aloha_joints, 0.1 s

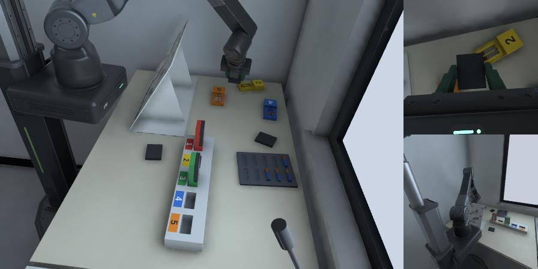R joints -23 60 77 55 40 -107, 556 304 76, 2 59 -81, 100 -4 0, 49. Torso joints 536. Base. Camera 593 -806 675, -11 76 -64, 98 19 5
[-0.410, 1.056, 1.339, 0.969, 0.698, -1.871, 0.45, 0.536, 0.000, 0.000, 0.000]

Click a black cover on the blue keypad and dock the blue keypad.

[-0.317, 1.095, 1.229, 0.879, 0.802, -1.856, 0.36, 0.536, 0.000, 0.000, 0.000]
